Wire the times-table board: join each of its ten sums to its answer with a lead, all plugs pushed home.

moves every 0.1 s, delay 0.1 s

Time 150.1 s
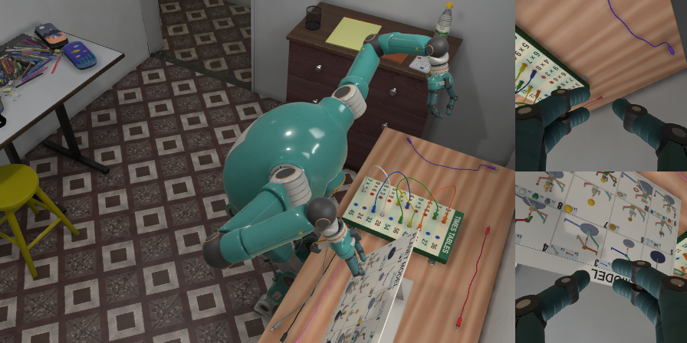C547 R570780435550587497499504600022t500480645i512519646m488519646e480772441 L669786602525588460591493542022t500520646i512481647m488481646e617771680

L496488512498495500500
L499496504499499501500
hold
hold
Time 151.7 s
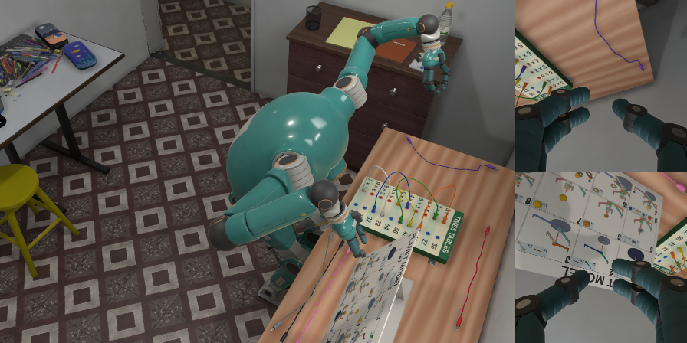C547 R573780451550587497499504600022t500480645i512519646m488519646e483772455 L670779625529587460585496552022t500520646i512481647m488481646e615772696

B489531499
B489533500
B489535500
B488536500
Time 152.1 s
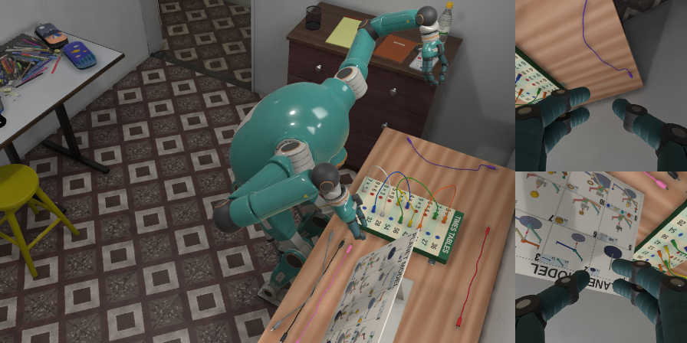C547 R575780465550587497499504600022t500480645i512519646m488519646e485772470 L672779639529587460585496552022t500520646i512481647m488481646e618772710

B487537500
B487538500
B487538500
B487538500
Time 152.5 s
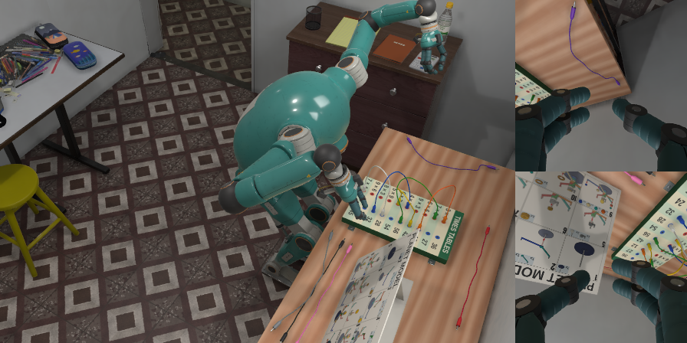C547 R578780483550587497500504600022t500480645i512519646m488519646e488772487 L675779656529587459585496552022t500520646i512481647m488481646e621772727

B488538499
B488538499
B487538500
B487537500
